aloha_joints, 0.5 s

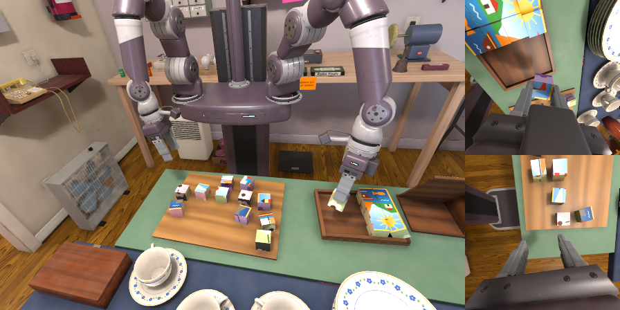R joints 9 8 25 132 43 19 33, 308 -179 910, 4 22 -97, 99 9 6, 60. L joints 34 35 10 110 36 27 0, 417 356 886, 20 -19 -96, 89 -38 26, 38. Torso joints 689. Base. Camera 894 202 1357, -78 -22 -59, -20 98 -9
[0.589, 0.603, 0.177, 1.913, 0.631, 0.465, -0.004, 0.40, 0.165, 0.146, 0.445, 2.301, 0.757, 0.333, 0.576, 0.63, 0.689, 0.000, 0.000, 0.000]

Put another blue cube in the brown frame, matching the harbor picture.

[0.608, 0.723, 0.108, 1.846, 0.392, 0.317, 0.628, 0.30, 0.325, 0.290, 0.228, 2.430, 0.068, 0.192, 1.077, 0.63, 0.689, 0.000, 0.000, 0.000]
